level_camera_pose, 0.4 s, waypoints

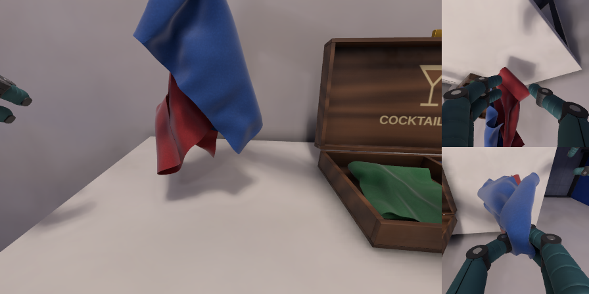R -25 -124 316, -17 95 27, -99 -17 -1, 0, tips 0 -2 145, 12 2 147, -12 3 147. L -227 35 230, 59 71 38, -55 1 84, 39, tips 0 28 145, 12 -27 146, -12 -28 147. Base. Head 6 22. Camera 213, 0 37 93, 100 0 0
R494469329483595527401483499000t500500500i500500500m500500500 L443509308559571538445501584039t500500500i500500500m500500500 B500500500 E500500

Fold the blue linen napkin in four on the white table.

R493468329483595527403479511000t500523485i500479488m500480490 L443509307559571538445501584039 B499500500
